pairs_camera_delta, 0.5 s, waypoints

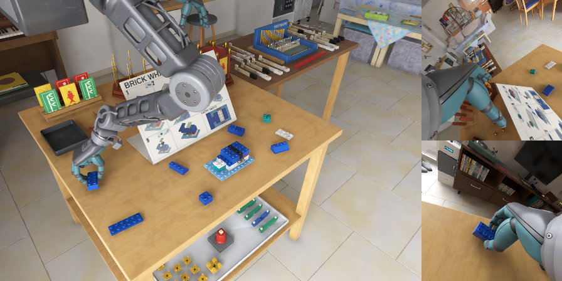R -382 117 987, 0 78 62, -95 20 -26, 29, tips 15 25 124, 24 69 125, 7 68 125, -10 40 62. L -61 -402 1094, 0 78 62, -76 40 -51, 96, tips 15 12 123, 21 -106 124, 4 -106 125, -13 -107 122. Base. Camera 747, 0 -78 -62

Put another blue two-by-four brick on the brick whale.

R: position x=+86 y=-29 z=-3 rotation rx=+0.0 ry=+9.6 rz=+7.7 grip=-15 thumb thumb_x=+0 thumb_y=+4 thumb_z=-1 index index_x=+0 index_y=-2 index_z=+0 middle middle_x=+0 middle_y=-3 middle_z=-1 ring ring_x=+0 ring_y=+1 ring_z=-1 | L: position x=+0 y=+0 z=+0 | base forward=+0 left=+0 turn_left=+0.0
